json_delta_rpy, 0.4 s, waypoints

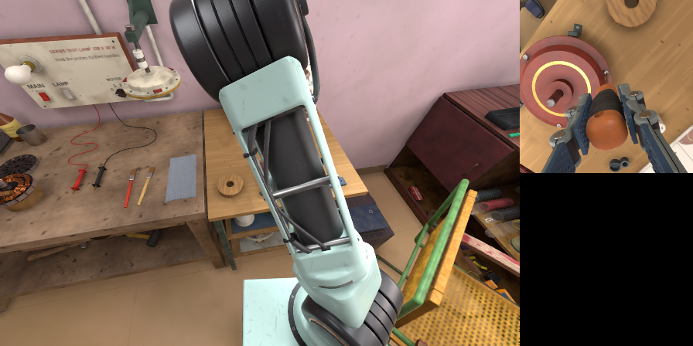R 533 105 226, -1 0 -100, 42 91 0, 31. Base. Camera -4 133 669, 62 -2 -78, -4 -100 0

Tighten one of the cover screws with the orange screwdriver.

{"arm": {"position": {"x": 1.4, "y": -1.7, "z": 0.6}, "rotation": {"roll": 0.5, "pitch": -0.1, "yaw": 54.7}, "grip": 0.01}, "base": {"forward": -0.1, "left": 0.1, "turn_left": 0.0}}
